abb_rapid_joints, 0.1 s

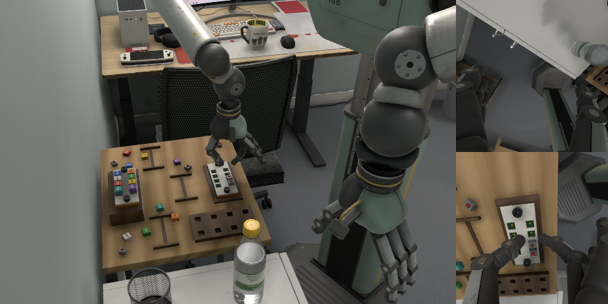R joints 74 45 -118 127 -64 -33 17, 303 -199 877, 1 0 -100, -87 50 -1, 18, tips 0 -19 145, 23 92 137, 0 17 147, -23 91 138. L joints -51 133 38 114 -61 15 -120, 484 310 1094, 0 0 -100, 0 -100 0, 126, tips 0 76 145, 23 -74 147, 0 -74 147, -23 -74 147. Torso joints 871. Camera 935 525 1629, -53 -60 -60, -76 65 1
T_ROB_R: MoveAbsJ [74.0,45.0,-117.6,127.1,-63.8,-32.5,17.1], vmax, fine, tool0;
T_ROB_R: g_MoveTo 18.5;
T_ROB_R: Set_thumb [0.0,-19.1,144.8];
T_ROB_R: Set_index [23.0,91.9,137.3];
T_ROB_R: Set_middle [0.0,17.1,146.8];
T_ROB_R: Set_ring [-23.0,91.4,138.2];
T_ROB_L: MoveAbsJ [-50.5,133.3,38.3,114.2,-60.8,15.4,-120.5], vmax, fine, tool0;
T_ROB_L: g_MoveTo 126.1;
T_ROB_L: Set_thumb [0.0,75.7,144.9];
T_ROB_L: Set_index [23.0,-74.1,146.5];
T_ROB_L: Set_middle [0.0,-74.1,146.5];
T_ROB_L: Set_ring [-23.0,-74.1,146.5];
Set_torso [871.4];

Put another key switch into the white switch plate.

T_ROB_R: MoveAbsJ [72.3,54.0,-119.1,130.2,-60.8,-35.5,15.3], vmax, fine, tool0;
T_ROB_R: g_MoveTo 18.1;
T_ROB_R: Set_thumb [0.0,-19.0,144.9];
T_ROB_R: Set_index [23.0,101.8,130.4];
T_ROB_R: Set_middle [0.0,17.2,146.7];
T_ROB_R: Set_ring [-23.0,101.4,130.2];
